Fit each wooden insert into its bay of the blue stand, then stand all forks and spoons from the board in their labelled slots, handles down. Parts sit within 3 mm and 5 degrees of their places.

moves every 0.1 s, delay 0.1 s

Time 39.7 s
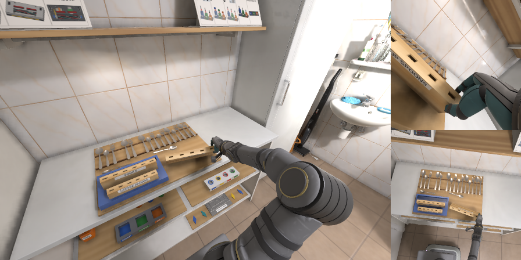C535 R521637399485592536475461589013t512522604i512556605m505538552e551567291 E470535

R497496519478501494500
R497498518478500494500
R496500518478500494500
R496501517479500495500
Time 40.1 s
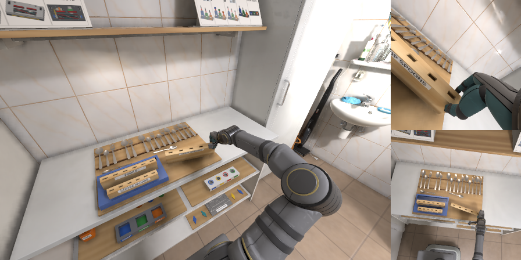C535 R519629405492599515475484595013t513522604i512556605m505538552e558570300 E470535

R496502515481500495500
R497502512483500496500
R498502510487500496500
R498502507490500497500
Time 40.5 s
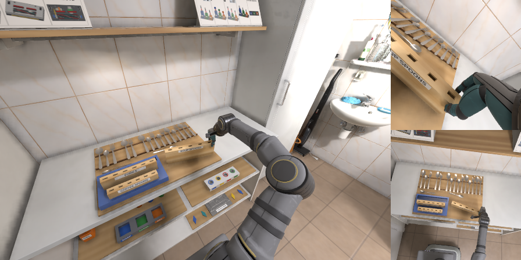C535 R518629409497600495474504596012t513522604i512556605m505538552e554575311 E470535

hold
R500502502
hold
hold
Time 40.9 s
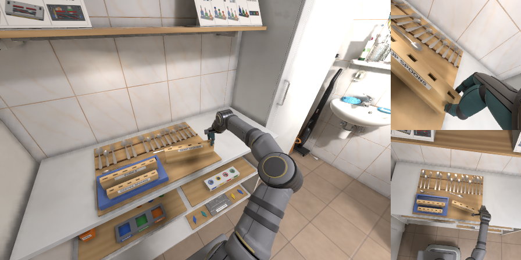C535 R517629410498599488474511596012t513522604i512556605m505538552e551577316 E470535

hold
R500500500
hold
hold
hold
R500500500
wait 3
Rt505532486i506469485
Rt502516495i503484495
Rt500499500i499500500
Ri500501500
Rt500498500i500501500
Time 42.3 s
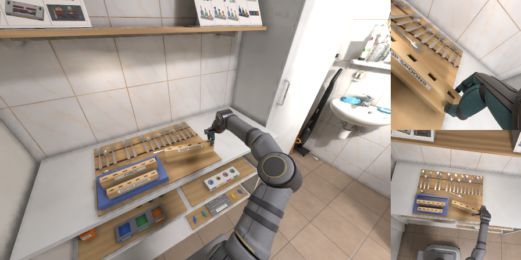C535 R517629410499599488474511596015t513520604i512558606m505538552e551577316 E470535

Rt500498500i500501500
Rt500497500i500502500
Rt500495500i500506500m500499504
Rm500499505
Rt500498500i500502500m500500505
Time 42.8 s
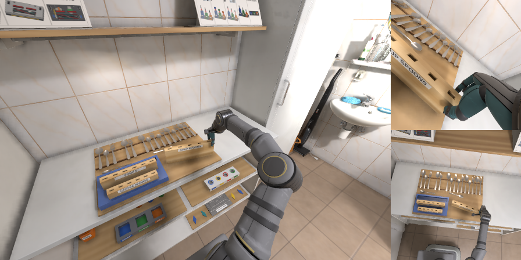C535 R517629410499599488474511596019t512517604i512561606m505538553e551577316 E470535

Rm500500505
Rm500500505
hold
R500498500
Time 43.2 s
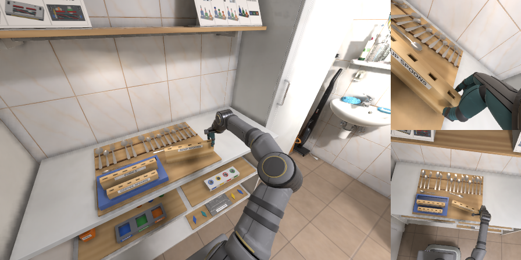C535 R517629410499599488474511596022t512515604i513564606m505537560e551577316 E470535

R500496500m500500501
R500489500m500500501
R500480500
R489476497501500500500
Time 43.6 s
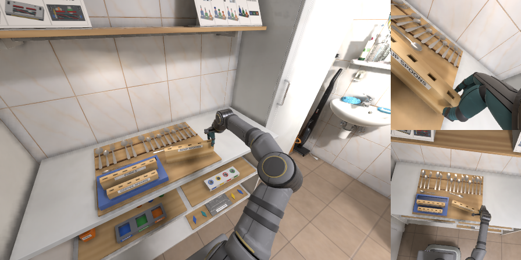C535 R517628410499599488474511596022t512515604i513564606m505537562e551576316 E470535

R473478494504500500500
R455485489506499499500
R443491485507498499500e484480491
R439494482507498499500e481480492
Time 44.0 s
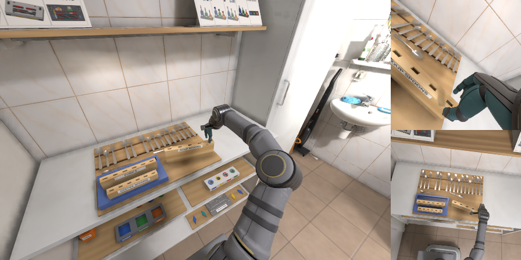C535 R511621409499600491474508596022t512515604i513564606m505537562e548573315 E470535

R441496482506498499500
R452500485505499499500
R468507490504499500500
R483510495
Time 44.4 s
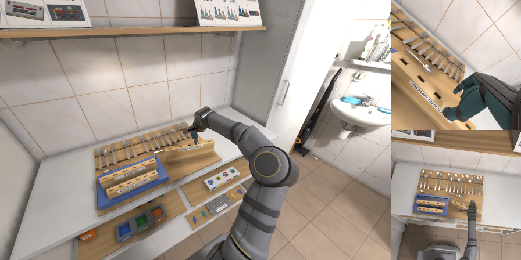C535 R494620404500600498472502596022t512515604i513564606m505537562e542567312 E470535

R493509498
hold
hold
hold
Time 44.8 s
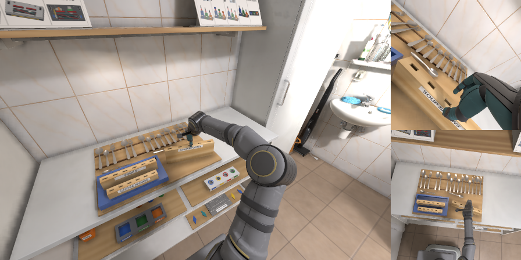C535 R489623402500600500472500596022t512515604i513564606m505537562e540565312 E470535

R501502500i500498500
R501511500t500505500i500494500
R501521499i500494500
R500524499i500493499
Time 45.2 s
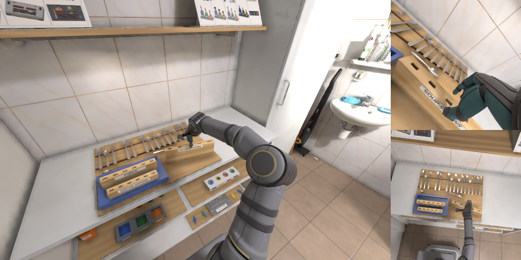C535 R490624402500600500472500596019t512517604i513560606m505537562e541565312 E470535

R500521500t500504500i500493500
Rt501500500i500498500
R500507500t501512497i502487496m500500499
Rt502525491i504475489m500500497
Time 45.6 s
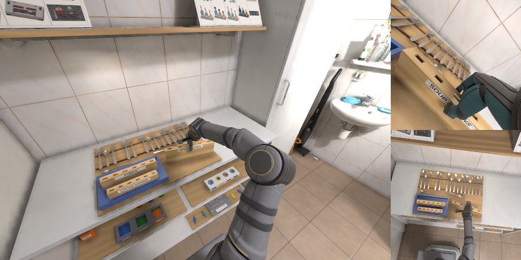C535 R490630402500600500472500596015t513519605i512557606m505537562e540566313 E470535

Rt503533486i506468483
Rm500500497
Rm500500497
Rt504531486i503469484
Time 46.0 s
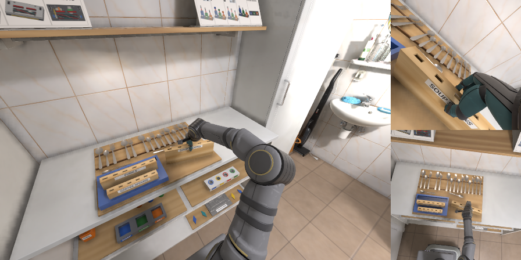C535 R489630402500600500472500596012t512522604i515555605m505537559e540566313 E470535

Rm500500497
hold
hold
R500494500t506531487m500500498
R499486500
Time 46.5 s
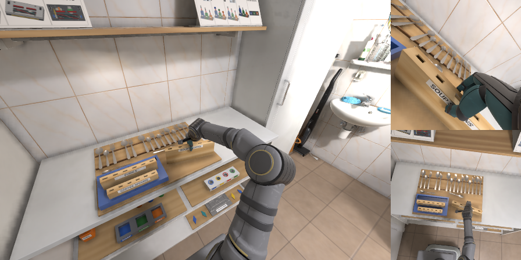C535 R490631402500600500472500596012t511521604i513555605m505537555e540566313 E470535

R493474501501501502500e500497497
R485464501503502504500t506532486i506470485m500501498e497495496
R469465499505501507500
R453468496507499510500
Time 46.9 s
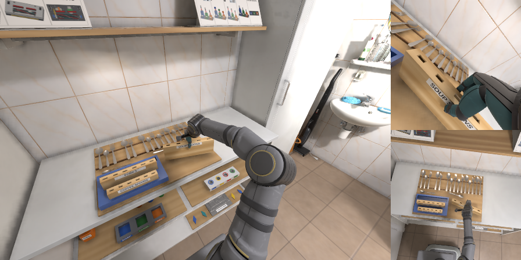C535 R487624402498600501473498596013t513521604i513555605m505537553e540566312 E470535

R441477491508497511500
R435483487508494510500
R434489482507492508500
R433492479507491505500e476493501
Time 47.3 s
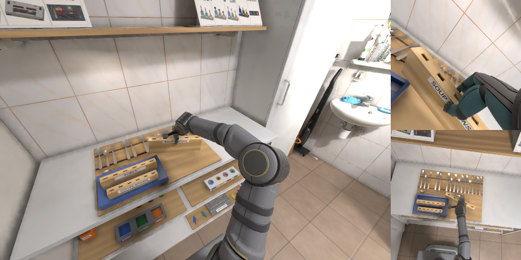C535 R470617400487599509471488595013t514521604i513555605m505538552e535563311 E470535

R434493475506491504500e475494501
R434494472506490502500e474495501
R436495470505491501500
R437496467505491500500t502532486i506470485
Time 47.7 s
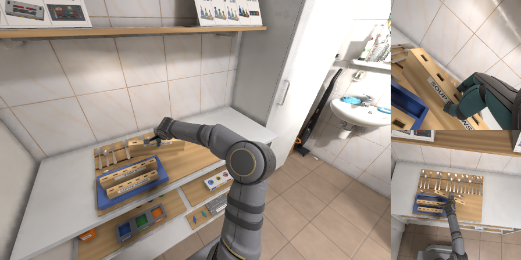C535 R449615393483598514462480590013t514521604i513555605m505538552e528561311 E470535

R438497465504492499500
R440498463503493498500
R445499463501495496500e470502503
R451502465500497496500e472504505
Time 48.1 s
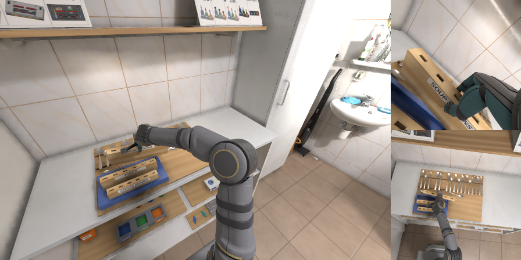C535 R430615382483597516454477586013t513521604i513555605m505538552e518559311 E470535

R466507473500499497500e478505505
R480512483500500498500e485504504
R491510492e492502502
R497506497
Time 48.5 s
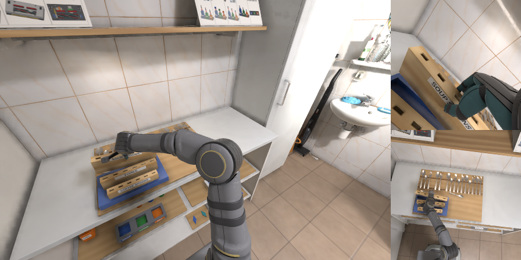C535 R420617374486598516452479585013t513521604i513555605m505538552e511560312 E470535

hold
hold
R501499500
hold
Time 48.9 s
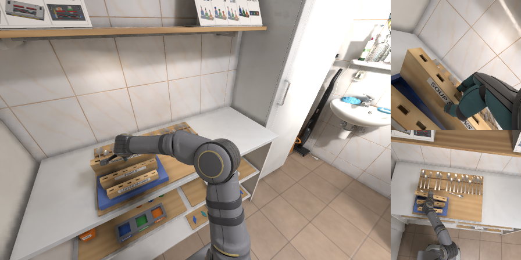C535 R419619374486598516452479585013t513521604i513555605m505538552e510561313 E470535

hold
hold
R502498500
R502497500
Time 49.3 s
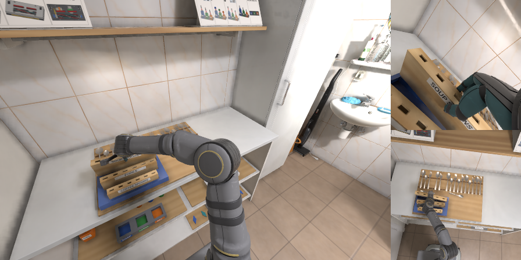C535 R419619374486598516452479585013t513521604i513555605m505538552e510561313 E470535

hold
hold
R501498500
hold
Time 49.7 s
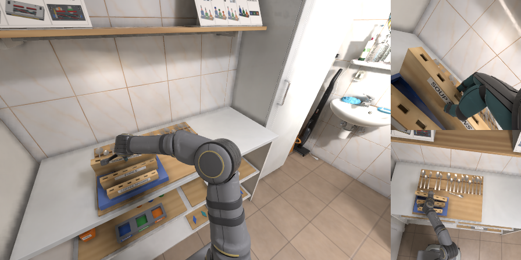C535 R419619374486598516452479586013t513521604i513555605m505538552e510560312 E470535

hold
R501502500500494500500
R502506500499489500500
R503508500499489500500
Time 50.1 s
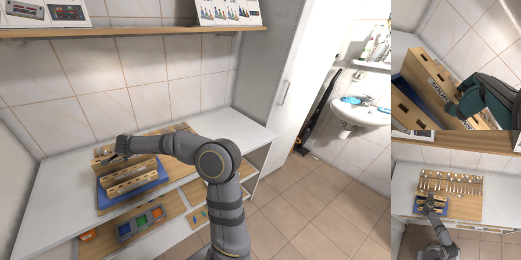C535 R420619374486598516450480584013t513521604i513555605m505538552e510560313 E470535

R505507499
R504506498501496499500
R503504496502498498500
R501503498501499497500
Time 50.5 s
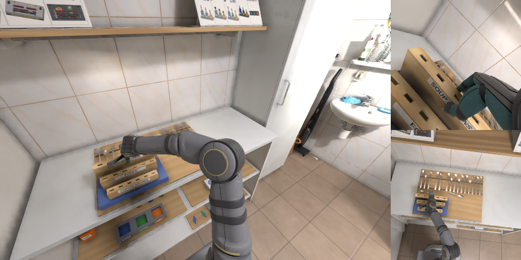C535 R420622373485598514443480580013t513521604i513555605m505538552e513561314 E470535

R499502500498500496500
R498502503495500495500
R497502505493500495500
R496503506492500495500
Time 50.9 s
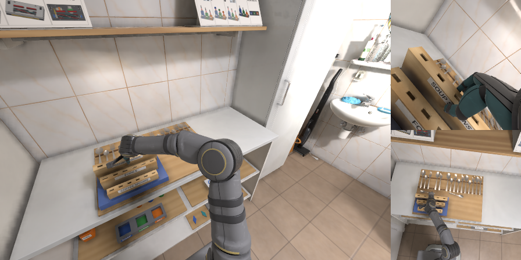C535 R420623373489599512442484580013t513521604i513555605m505538552e512562315 E470535

R496504506492500495500t502532486
R496505506493500496500
R496506505494500496500
R497506505495500497500
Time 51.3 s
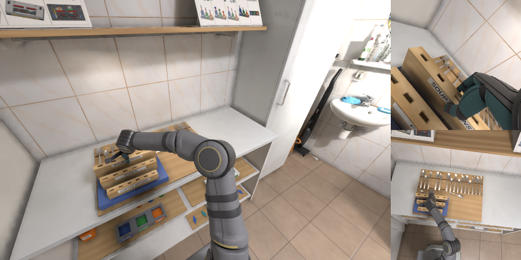C535 R419625375494600504442493581013t513521604i513555605m505538552e510566320 E470535

R498506504
R499504503
R499503502
hold
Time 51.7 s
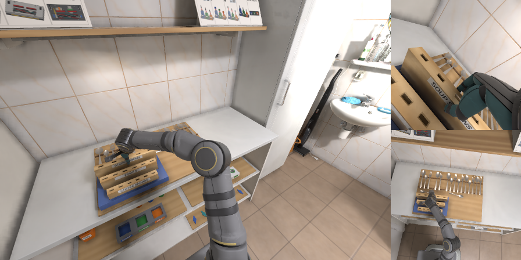C535 R418627376497600500442498581013t513521604i513555605m505538552e508569323 E470535

hold
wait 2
R501499500t501517495i503483494
Rt501500500i500499500
Rt500499500i500501500
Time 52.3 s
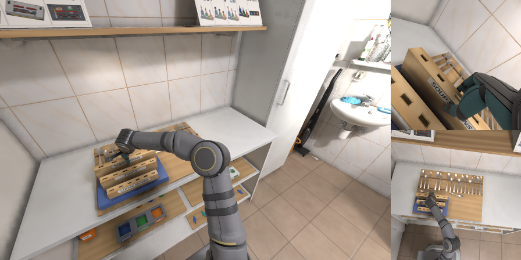C535 R418628376497600500442498581013t513521604i513555605m505538552e507570323 E470535

Rt500499500i500501500
Rt499499500i500501500
Rt499498500i500502500
Rt499495500i500505500m500499504
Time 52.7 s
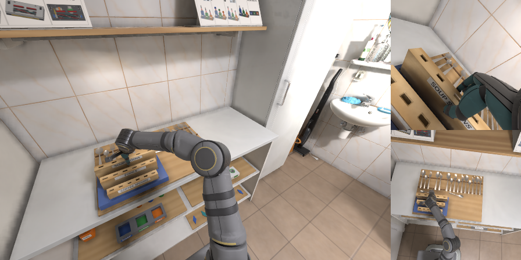C535 R418627376497600501442498581017t513519604i512558605m505538552e508570323 E470535

R500500500t500496500i500506500m500498506
Rt500498500i500503500m500498506
Rm500500505
R501499500m500501504
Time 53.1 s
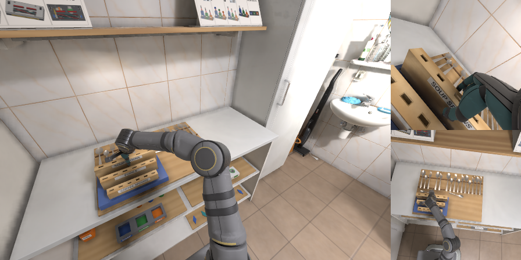C535 R418627376497600501442498581022t512515604i512564605m505536558e507570323 E470535

R501496500499500500500m500501503
R501490500
R500482501m500500501
R500480501
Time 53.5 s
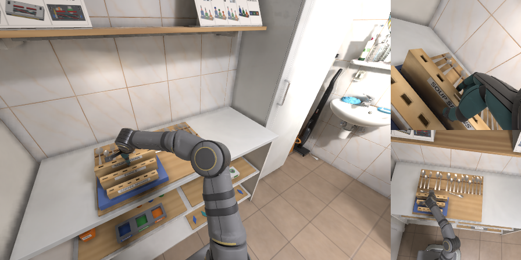C535 R418627376497600500442498581022t512515604i512563605m505537562e508570323 E470535

R500485500
hold
R501496500
hold
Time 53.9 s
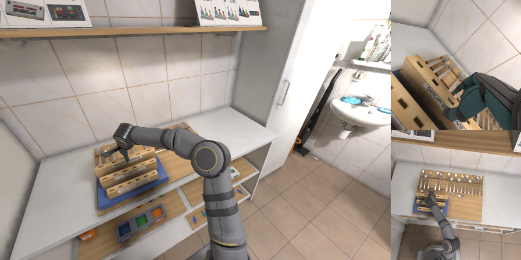C535 R418622376497600500442498581022t512515604i512563605m505537562e507569322 E470535

hold
hold
R506494507500502500500t500505500i500494500
R512488516500505500500t500511500i500489500
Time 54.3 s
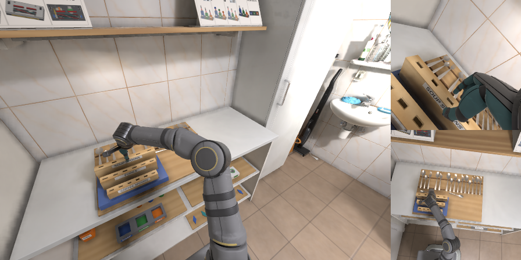C535 R418621376497600500442498581022t512515604i512563605m505537562e508569322 E470535

R521482531500508500500t501508499i501492498e505504505
R527481543500510500500t501500500i500498500e504508508
R532489553501511501500t500502500i500498500e504513513
R534500558501511501500
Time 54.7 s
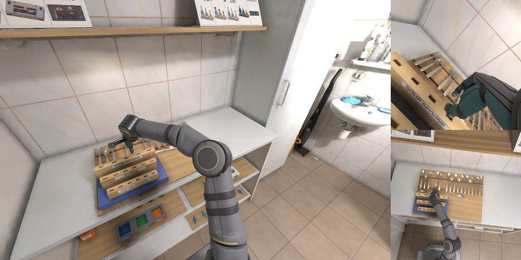C535 R424617385497600500448498586011t513522604i513555605m505537562e509570323 E470535

R535514558502510501500
R537525556502508500500t500504500i501495499
R540533550502507499500t502515495i503484494m500500498
R544537544501506499500t500501500i500499500m500500501
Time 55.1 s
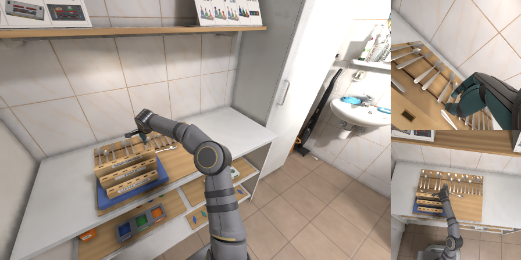C535 R434620403496600502457497590006t513526604i513551605m505537562e510575328 E470535

R550538537500506498500t501508498i501493498m500500499
R553538531498505497500t499494502i498509503m500500501e521516511
R547538522498504497500e521515510
R537539515498503497500
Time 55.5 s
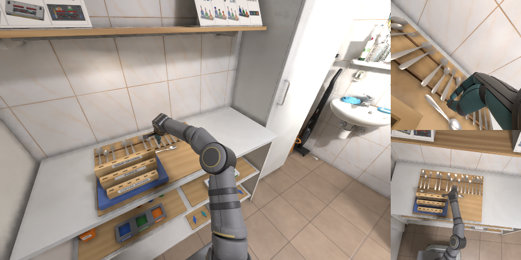C535 R449632414498600501463498593000t513530603i514548604m505537562e514580331 E470535

R523535508
R512529504499502499500
R505518501
R502510500
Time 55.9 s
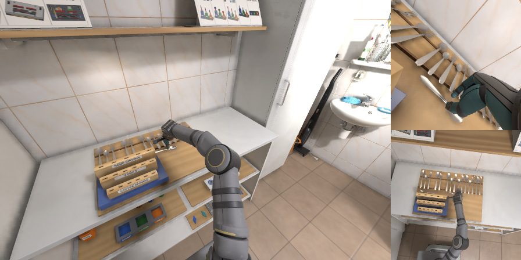C535 R457643417500600500465500594005t513526604i513552605m505537562e518584334 E470535

R501504500500500500500
R500501500
hold
hold
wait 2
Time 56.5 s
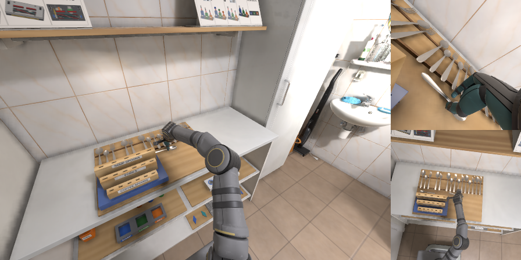C535 R457644417500600500465500594006t513526604i513552605m505537562e518584334 E470535

hold
R499499500
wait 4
R501505500500501500500t500504500i501495500
R502509500
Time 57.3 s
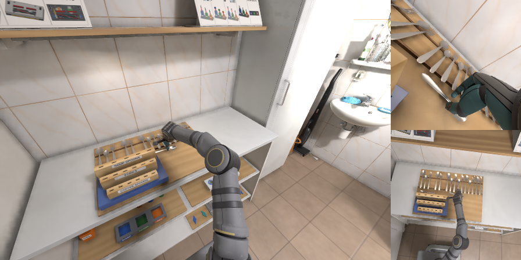C535 R457644417500600500465500594006t513526604i513552605m505537562e518584334 E470535

R502509500i501495500
R502506500500501500500t500504500i501495500
Ri500495500
Rt500504500i500499500
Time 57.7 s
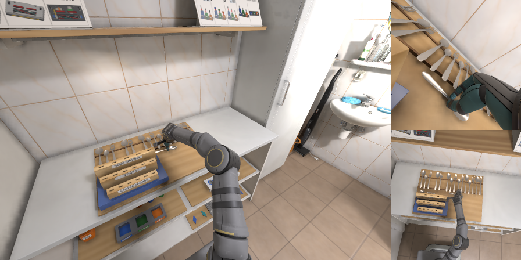C535 R457646417500600500466500594000t513531604i514547606m505537562e518585334 E470535

Rt500501499i500496498
Rm500500498
hold
Rt500502500i501495499m500500498
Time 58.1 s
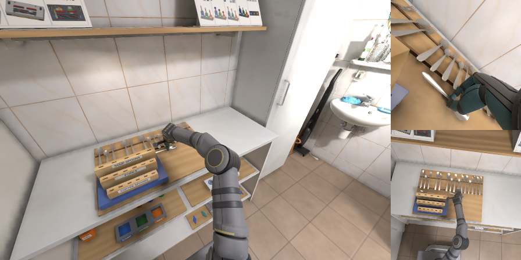C535 R457646417500600500466500594000t513531604i513547606m505537561e518585334 E470535

hold
hold
R506504498
R511504495
